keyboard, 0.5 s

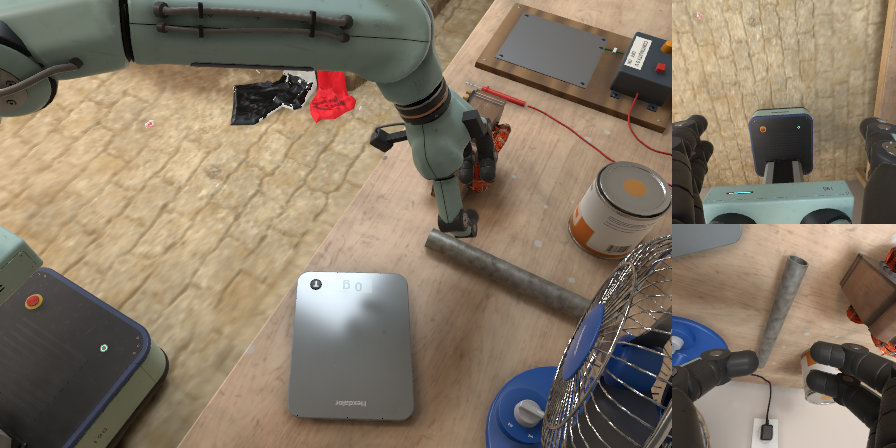R 185 568 423, 48 87 -8, 26 -6 96, 46, tips 0 -36 160, 15 33 160, -15 33 160. L -521 507 869, 0 100 0, 86 0 -51, 152, tips 0 92 177, 15 -91 178, -15 -91 178. Camera 734, 0 83 56, 100 0 0

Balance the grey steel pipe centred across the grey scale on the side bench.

R> d79 f69 s35 i2 e10 l4
